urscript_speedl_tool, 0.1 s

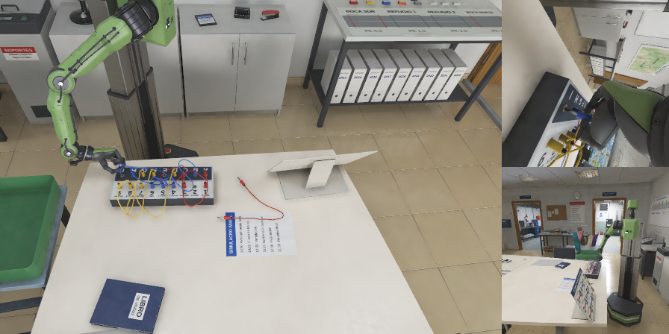R -457 1252 968, 73 47 -50, 50 13 85, 2, tips 18 34 106, 19 57 109, 6 45 62, -10 44 55. Base. Camera 1358, 6 77 63, 100 -8 0

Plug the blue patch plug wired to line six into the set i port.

speedl(in_tool([0.009, 0.001, 0.004, 0.05, 0.00, 0.03]), a=5)
rq_move(255)
set_thumb([0.000, 0.000, 0.000])
set_index([0.000, 0.000, 0.000])
set_middle([0.000, 0.000, 0.000])
set_ring([0.000, 0.000, 0.000])
set_base([0.000, 0.000, 0.00])
